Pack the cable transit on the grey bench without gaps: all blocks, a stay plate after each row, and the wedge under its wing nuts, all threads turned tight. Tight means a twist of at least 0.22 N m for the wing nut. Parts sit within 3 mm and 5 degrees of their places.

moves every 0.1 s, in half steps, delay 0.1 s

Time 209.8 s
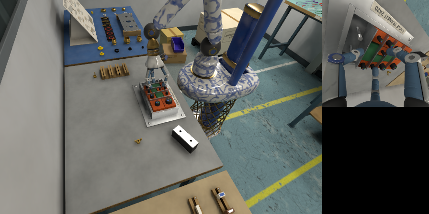C549 R506650420513593466532463413060t500462646i533519646m467519646e555540466

hold
hold
R499498497
Rt500501500
R501498498
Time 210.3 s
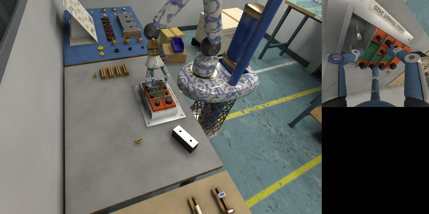C549 R506650420513593466532463413060t500461646i533519646m467519646e555540466

R501498498
Rt500502500
hold
hold
Rt500503500
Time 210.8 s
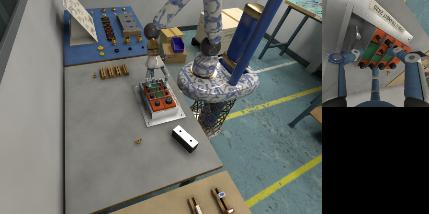C549 R506650420513593466532463413060t500461647i533519646m467519646e555540466

hold
hold
hold
hold
hold
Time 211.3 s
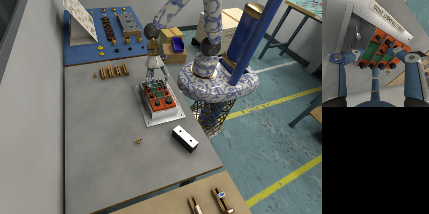C549 R506650420513593466532463413060t500462647i533519646m467519646e555540466

R500500500
Rt500502499
R499500502
hold
R501500503
R500500504
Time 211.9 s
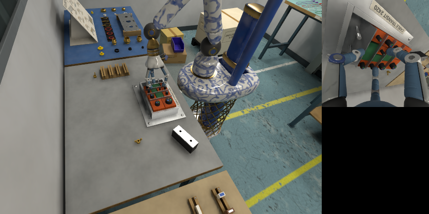C549 R506650420513593466532463413059t500463646i533519646m467519646e555540466

R498500504t500499500
R498500504
R497498505
R498494508
R497486510
